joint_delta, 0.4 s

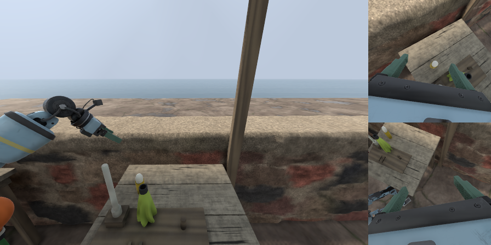R joints 13 134 33 90 -30 67 -42, 524 -290 492, 36 46 -81, 86 -50 10, 110. L joints 72 78 -12 93 -89 81 -12, 536 530 337, 62 -22 -75, -34 -94 -1, 99. Torso joints 380. Base. Head 24 20. Camera 209 38 584, 86 38 -34, 41 -91 0

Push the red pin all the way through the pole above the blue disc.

L412588520539580485364443 B500500500
